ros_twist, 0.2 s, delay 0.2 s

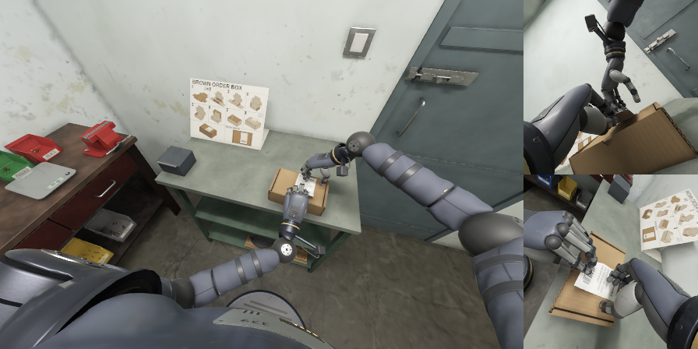R 579 -68 943, -3 -10 -99, 27 96 -11, 40, tips 15 20 124, 21 74 125, 4 75 126, -12 75 122, -28 77 109. L 519 -34 938, 91 -7 -42, -42 3 -91, 0, tips 14 -40 124, 20 -49 125, 4 -53 124, -12 -46 121, -27 -49 109. Base. Head 15 50. Camera 125 21 1475, 62 17 -77, 26 -97 0

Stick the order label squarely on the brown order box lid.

right_twist: {linear: {x: -0.003, y: 0.002, z: -0.027}, angular: {x: 0.00, y: 0.00, z: 0.00}}
right_gripper: {position: 0.040}
right_thumb: {thumb_x: 0.000, thumb_y: 0.000, thumb_z: 0.000}
right_index: {index_x: 0.000, index_y: 0.000, index_z: 0.000}
right_middle: {middle_x: 0.000, middle_y: 0.000, middle_z: 0.000}
right_ring: {ring_x: 0.000, ring_y: 0.000, ring_z: 0.000}
right_little: {little_x: 0.000, little_y: 0.000, little_z: 0.000}
left_twist: {linear: {x: 0.000, y: 0.000, z: 0.000}, angular: {x: 0.00, y: 0.00, z: 0.00}}
left_gripper: {position: 0.000}
left_thumb: {thumb_x: 0.000, thumb_y: 0.000, thumb_z: 0.000}
left_index: {index_x: 0.000, index_y: 0.000, index_z: 0.000}
left_middle: {middle_x: 0.000, middle_y: 0.000, middle_z: 0.000}
left_ring: {ring_x: 0.000, ring_y: 0.000, ring_z: 0.000}
left_little: {little_x: 0.000, little_y: 0.000, little_z: 0.000}
cmd_vel: {linear: {x: 0.000, y: 0.000}, angular: {z: 0.00}}
head: {pan: 0.00, tilt: 0.00}
